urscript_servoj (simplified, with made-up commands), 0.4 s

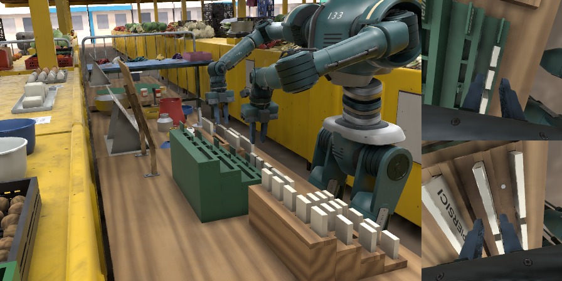R joints 73 93 -101 112 -90 61 -73, 309 -422 117, -1 17 -98, -100 0 1, 25. L joints 77 9 -102 109 -109 72 13, 307 -72 134, 0 -17 -98, -100 0 0, 25. Torso joints 486. Base. Camera 822 1102 516, -28 -92 -29, -95 30 -5
right: servoj([1.2765, 1.6178, -1.7599, 1.9590, -1.5652, 1.0678, -1.2743])
right: rq_move(197)
left: servoj([1.3492, 0.1535, -1.7755, 1.8945, -1.8980, 1.2493, 0.2241])
left: rq_move(197)
set_torso([0.486])
set_base([0.000, 0.000, 0.0000])

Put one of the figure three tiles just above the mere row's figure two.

right: servoj([1.2766, 1.6178, -1.7600, 1.9596, -1.5663, 1.0681, -1.2733])
left: servoj([1.3928, 0.4855, -1.8255, 2.1363, -1.9129, 1.2055, 0.1376])
